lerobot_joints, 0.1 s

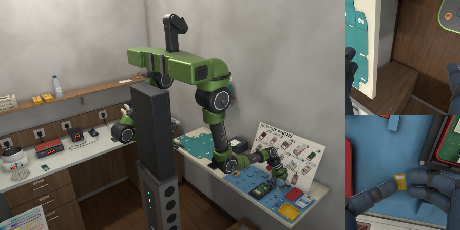R joints 5 7 76 -40 -67 -105, 522 -327 901, 1 -2 -100, -37 93 -3, 12, tips 0 -15 129, 12 15 130, -12 14 130. L joints 8 -56 137 0 -94 0, 159 232 1010, 45 6 -89, -88 -13 -45, 126, tips 0 75 145, 12 -74 147, -12 -74 147. Torso joints 831. Base. Camera -588 -930 1931, 49 77 -41, 83 -56 -6
{"right_j1.pos": 4.9, "right_j2.pos": 6.7, "right_j3.pos": 75.7, "right_j4.pos": -40.1, "right_j5.pos": -66.9, "right_j6.pos": -105.1, "right_grip.pos": 10, "right_thumb_x.pos": 0.0, "right_thumb_y.pos": -14.8, "right_thumb_z.pos": 128.5, "right_index_x.pos": 11.5, "right_index_y.pos": 14.8, "right_index_z.pos": 130.3, "right_middle_x.pos": -11.5, "right_middle_y.pos": 13.9, "right_middle_z.pos": 130.4, "left_j1.pos": 7.8, "left_j2.pos": -56.0, "left_j3.pos": 137.0, "left_j4.pos": 0.0, "left_j5.pos": -94.1, "left_j6.pos": 0.3, "left_grip.pos": 100, "left_thumb_x.pos": 0.0, "left_thumb_y.pos": 75.2, "left_thumb_z.pos": 145.4, "left_index_x.pos": 11.5, "left_index_y.pos": -74.1, "left_index_z.pos": 146.5, "left_middle_x.pos": -11.5, "left_middle_y.pos": -74.1, "left_middle_z.pos": 146.5, "t1.pos": 831.1, "forward.pos": 0.0, "left.pos": 0.0, "turn_left.pos": 0.0}

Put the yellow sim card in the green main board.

{"right_j1.pos": 4.9, "right_j2.pos": 6.8, "right_j3.pos": 75.0, "right_j4.pos": -40.1, "right_j5.pos": -66.5, "right_j6.pos": -104.9, "right_grip.pos": 8, "right_thumb_x.pos": 0.0, "right_thumb_y.pos": -12.7, "right_thumb_z.pos": 130.5, "right_index_x.pos": 11.5, "right_index_y.pos": 10.6, "right_index_z.pos": 131.3, "right_middle_x.pos": -11.5, "right_middle_y.pos": 10.2, "right_middle_z.pos": 131.2, "left_j1.pos": 7.3, "left_j2.pos": -55.9, "left_j3.pos": 137.1, "left_j4.pos": 0.1, "left_j5.pos": -94.3, "left_j6.pos": 0.9, "left_grip.pos": 100, "left_thumb_x.pos": 0.0, "left_thumb_y.pos": 75.2, "left_thumb_z.pos": 145.4, "left_index_x.pos": 11.5, "left_index_y.pos": -74.1, "left_index_z.pos": 146.5, "left_middle_x.pos": -11.5, "left_middle_y.pos": -74.1, "left_middle_z.pos": 146.5, "t1.pos": 830.7, "forward.pos": 0.0, "left.pos": 0.0, "turn_left.pos": 0.0}
